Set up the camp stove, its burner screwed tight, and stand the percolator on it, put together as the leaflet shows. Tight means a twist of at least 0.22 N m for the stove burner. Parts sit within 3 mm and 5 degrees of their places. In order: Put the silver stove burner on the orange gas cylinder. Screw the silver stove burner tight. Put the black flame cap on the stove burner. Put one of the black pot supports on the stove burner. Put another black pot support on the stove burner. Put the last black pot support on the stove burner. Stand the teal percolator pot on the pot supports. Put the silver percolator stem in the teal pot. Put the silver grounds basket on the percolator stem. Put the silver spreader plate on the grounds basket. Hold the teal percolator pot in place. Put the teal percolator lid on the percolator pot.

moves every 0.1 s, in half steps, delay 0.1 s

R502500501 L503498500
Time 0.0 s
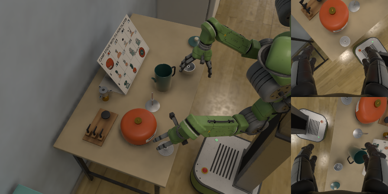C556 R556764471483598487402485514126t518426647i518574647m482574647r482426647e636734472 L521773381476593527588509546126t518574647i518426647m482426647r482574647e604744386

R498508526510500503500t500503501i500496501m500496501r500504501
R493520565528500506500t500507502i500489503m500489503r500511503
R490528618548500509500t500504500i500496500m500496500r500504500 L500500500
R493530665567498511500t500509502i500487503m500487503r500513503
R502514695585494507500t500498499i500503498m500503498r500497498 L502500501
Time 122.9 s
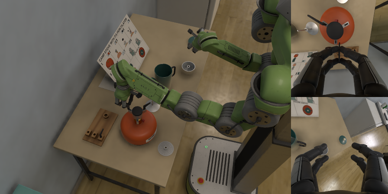C556 R562762522493567574560443557063t518461647i518540647m482539646r482461646e638742458 L467776428496600502453500412000t519505646i518492646m482493646r482507646e538729394

hold
hold
L506502509500502500500
L509504517501502498500
L509508517501502498500
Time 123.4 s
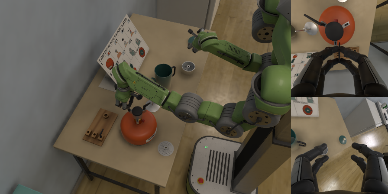C556 R562762522493567574560443557063t518461647i518540647m482539646r482461646e638742458 L468777429496600502453500412000t519505646i518492646m482493646r482507646e538729394

L508510513501502498500
L505508506
hold
hold
hold
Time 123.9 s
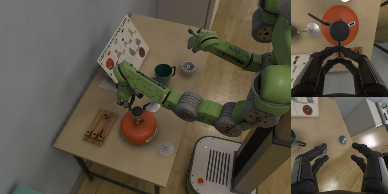C556 R562762522493567574560443557063t518461647i518540647m482539646r482461646e638742458 L469779432497600503452501412000t519505646i518492646m482493646r482507646e538730395

L501500498
L501504498
L502508497t500475484i500539472m500537473
L504508498
L503510500
L503512500
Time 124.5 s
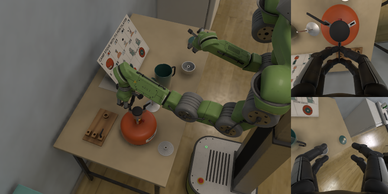C556 R562762522493567574560443557063t518461647i518540647m482539646r482461646e638742458 L469781432497600503452501412000t519506646i518492646m482493646r482507646e539731395

L502514497
L502510497
L504508498
L504508498
L504508498
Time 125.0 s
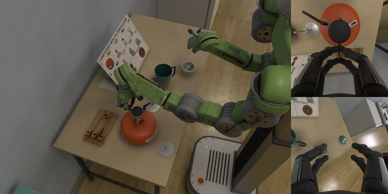C556 R562762522493567574560443557063t518461647i518540647m482539646r482461646e638742458 L469784432497600503452501412000t518506646i518492646m482493646r482507646e539732395

hold
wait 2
Lt500487493i500522488m500521489r500479489
Lt501500500i500501500m500501500r500499500
Lt500501500i500499500m500499500r500501500
Lt500501500i500498500m500499500r500501500
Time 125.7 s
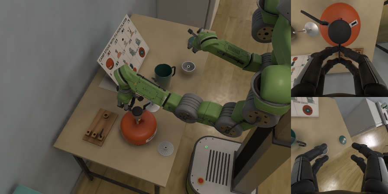C556 R562762522493567574560443557063t518461647i518540647m482539646r482461646e638742458 L469785432496600503452501412000t519508647i518491647m482492647r482508647e539732395

Lt500501499i500499499m500499499r500501499
Lt500502499i500498499m500498499r500502499
Lt500506500i500495500m500495500r500505500
Lm500495500r500505500
Li500497500
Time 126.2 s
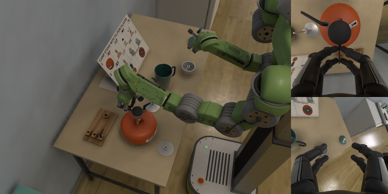C556 R562762522493567574560443557063t518461647i518540647m482539646r482461646e638742458 L469785432497600503452501412009t519512646i518487646m482488646r482512646e539732395

hold
hold
hold
L501474498
L502452497500504503500
L507448488503516510500
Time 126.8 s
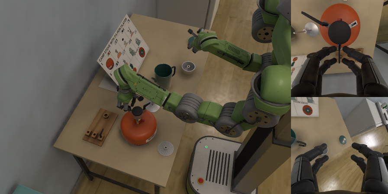C556 R562762522493567574560443557063t518461647i518540647m482539646r482461646e638742458 L469781432496600503452501413013t519515646i518485646m482486646r482515646e539731395

L511462476502530517500
L514476465502544527500
L517488458501554536500t500501500i500499500m500499500r500501500
L521496453497560540500
L519496452493560542500
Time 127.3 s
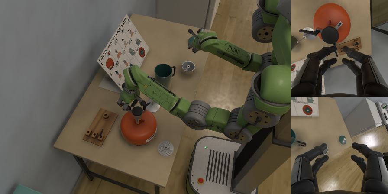C556 R562762522493567574560443557063t518461647i518540647m482539646r482461646e638742458 L471774424476596510425488436014t519515646i518485646m482485646r482515646e554743385

L519498452489560544500
L518500453485558546500t500501500i500499500m500499500r500501500
L517498458483550545500
L516498462483542539500
Re500498500 L512500471485530529500e551532476
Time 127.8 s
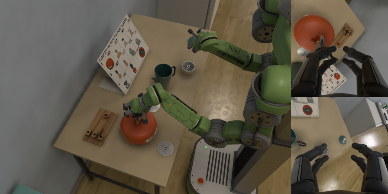C556 R562762522493567574560443557063t518461647i518540647m482539646r482461646e638742458 L475773413447582520416449482016t519516647i518484646m482484646r482516646e574757374

L507500480490520520500
L503498490494510511500
hold
hold
hold
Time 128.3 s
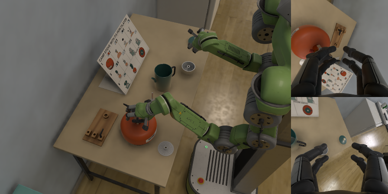C556 R562762522493567574560443557063t518461647i518540647m482539646r482461646e638742458 L476773409439577522421439497017t519516647i518484646m482484646r482516646e578760372

L503500500
hold
hold
L503500500
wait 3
B503500500
B511499500
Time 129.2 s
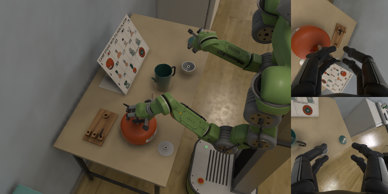C556 R562762522493567574560443557063t518461647i518540647m482539646r482461646e638742458 L476773409440577522421439497017t519516647i518484646m482484646r482516646e579760372

B522498500
L493504502 B534497500
B543496500
B550496501
B554496501
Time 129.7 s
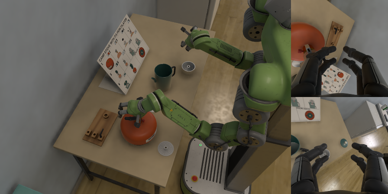C556 R547761527493567574560443557063t518461647i518540647m482539646r482461646e620742464 L461773415439576522421438497017t519516647i518484646m482484646r482516646e561760379

B556496500
B554495500
B551496500
B544496500
B535497500
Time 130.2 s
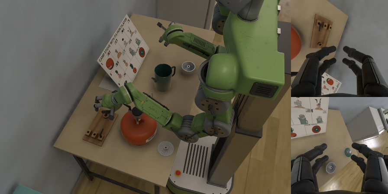C556 R519762537493567574560443557063t518461647i518540647m482539646r482461646e594741473 L434773424440577522421439497017t519516647i518484646m482484646r482516646e535760388

B524498501
B513499500
hold
hold
hold
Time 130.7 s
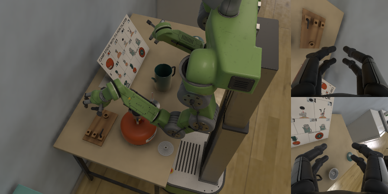C556 R511762540493567574560443557063t518461647i518540647m482539646r482461646e588741476 L426773427440577522421439497017t519516647i518484646m482484646r482516646e529760390

hold
hold
hold
hold
hold
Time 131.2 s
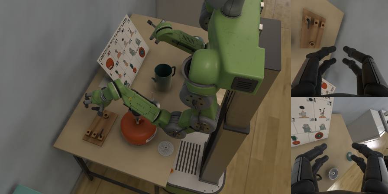C556 R511762540493567574560443557063t518461647i518540647m482539646r482461646e587742476 L425773427440577522421439497017t519516647i518484646m482484646r482516646e528760390

hold
L505516494495504494500
L504538491489508484500
L504558485483512477500
L505570484479514471500
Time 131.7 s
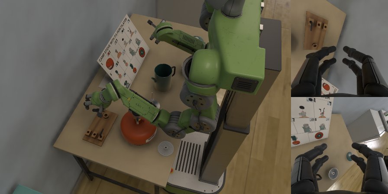C556 R512762540493567574560443557063t518461647i518540647m482539646r482461646e588742476 L427779426446582520417445503017t519516647i518484646m482484646r482516646e525760391

L507578480478516466500
L507582480478520463500
L509584479479520464500
L509582479481520463500t500501500i500499500m500499500r500501500
L507574480484518465500
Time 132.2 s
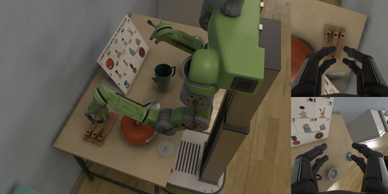C556 R511762540493567574560443557063t518461647i518540647m482539646r482461646e588742476 L429801420478597508406476526017t519516647i518484646m482484646r482516646e513757394

L506564485486516472500
L506550489491512478500
L503532492494508485500
L504514495
L504502498498502499500
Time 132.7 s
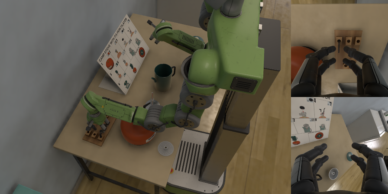C556 R511762540493567574560443557063t518461647i518540647m482539646r482461646e588741476 L430815417500600500408500538018t519517647i518483646m482483646r482517646e505755396

L503498500
hold
L500504500
L500526500
L500550500t500499500i500501500m500501500r500499500
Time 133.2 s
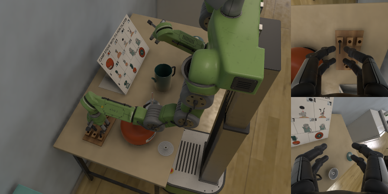C556 R511762540493567574560443557063t518461647i518540647m482539646r482461646e588741476 L430816417500600500408500539018t519517647i518483646m482483646r482517646e505755396

L501558498t500496499i500505499m500505499r500495499
L500550500t500499500i500501500m500501500r500499500
L501530498t500496499i500505499m500505499r500495499
Lt500501501i500499501m500498501r500501501
Lm500498501
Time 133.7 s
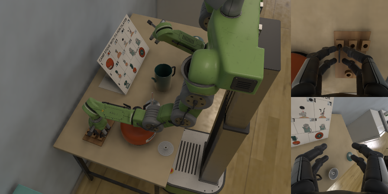C556 R511762540493567574560443557063t518461647i518540647m482539646r482461646e588741476 L430828417501600500408501539013t519515646i518486646m482486646r482515646e504756396

Lt500499501i500501501m500501501r500499501
Lt500495500i500505500m500504500r500495500
Lt500494500m500505500
Lt500494500i500506500m500505500r500495500
Lt500495500i500505500m500505500r500495500
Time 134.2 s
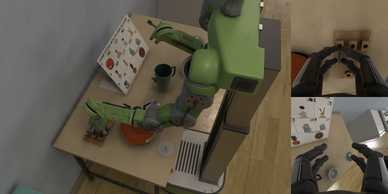C556 R511762540493567574560443557063t518461647i518540647m482539646r482461646e588741476 L430828417500600500408500539004t519510647i518490647m482489647r482511647e504756396

Lt500495500i500505500m500505500r500495500
Lt500498499i500502499m500501499r500499499
Lt500488494i500517491m500516492r500485492
Lt500478487i500531480m500530481r500471481
Lt500472481i500540471m500538473r500462473
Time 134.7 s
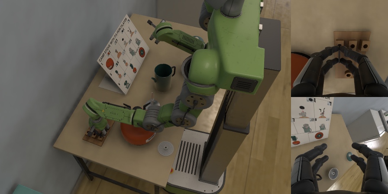C556 R511762540493567574560443557063t518461647i518540647m482539646r482461646e588741476 L430828417500600500408500539000t519507647i518492647m482492646r482507646e504756396

Li500539472r500463474
Lt500473483m500536475
Lr500464475
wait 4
L500498500
hold
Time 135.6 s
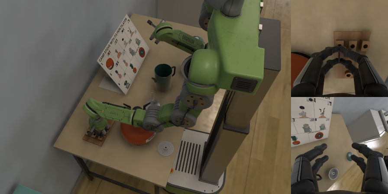C556 R511762540493567574560443557063t518461647i518540647m482539646r482461646e588741476 L430828417500600500408500539000t519505646i518492646m482493646r482506645e504756396

hold
hold
L503478500
L503456502502500501500
L502446501500498503500
L503446500502494504500
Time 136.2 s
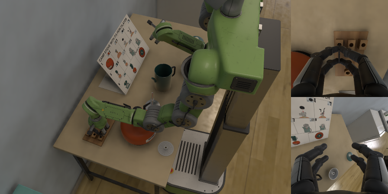C556 R511762540493567574560443557063t518461647i518540647m482539646r482461646e588741476 L430822417499600500408499539000t519505646i518492646m482493646r482506645e505756396

L501440498504484511500
L500432497507474518500
L498420496510466523500
L496412495513460525500
L498410493517458528500
